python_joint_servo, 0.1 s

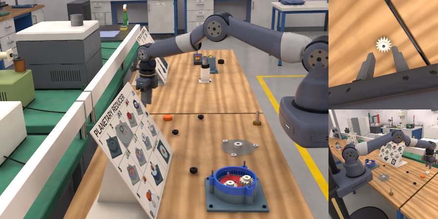R joints 28 83 23 1 70 -5, 669 -326 78, 7 -2 -100, -40 -92 -1, 38. Torso joints 595. Base. Camera 526 1256 655, 4 -93 -36, -100 -3 -3
arm.servo_j([0.496, 1.452, 0.396, 0.016, 1.221, -0.095])
arm.gripper.move(0.038)
torso.move(0.595)
base.move(0.000, 0.000, 0.000)

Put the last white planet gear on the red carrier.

arm.servo_j([0.497, 1.500, 0.346, 0.009, 1.225, -0.006])
